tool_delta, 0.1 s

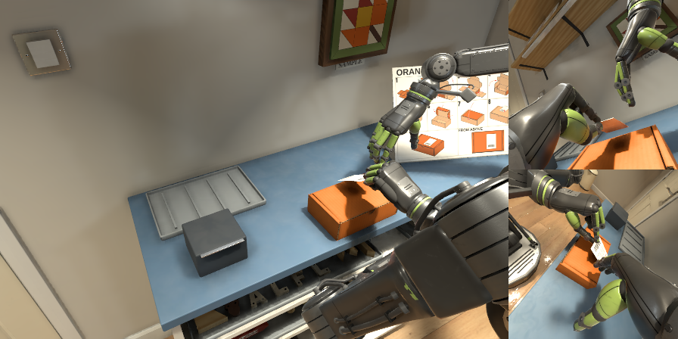R 360 480 733, 8 100 4, -89 9 -45, 96, tips 15 -12 123, 21 106 124, 4 107 126, -13 107 122, -28 104 102. L 260 487 644, -42 49 76, 36 86 -36, 0, tips 16 -33 123, 18 -44 123, 6 -45 63, -10 -43 56, -22 -42 51. Base. Camera 620, -2 58 82, 100 4 0

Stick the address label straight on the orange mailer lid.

R500500500t500500500i500500500m500499499r500500500l500500500 L497514502500501500500t502490497i502509496m500500500r500501500l501501501 B500500500
